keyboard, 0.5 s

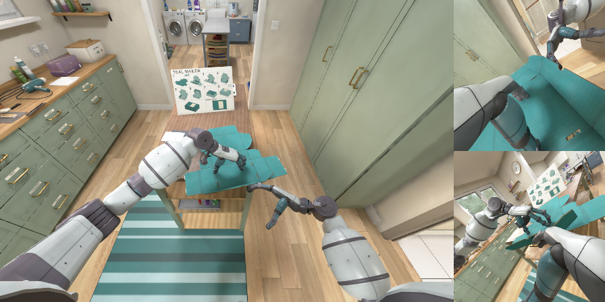R 130 663 299, -89 33 -32, -34 2 94, 119, tips 21 -29 143, 30 144 144, 5 145 146. L 11 677 505, 2 100 2, -98 2 -19, 119, tips 22 14 152, 30 -126 155, 5 -132 153. Base. Head 0 47. Camera 1547, 0 73 68, 100 0 0

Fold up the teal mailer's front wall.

R> a9 r27 w47 i2 q2 l5 index -1 -1 1 middle 0 -1 -1 L> x1
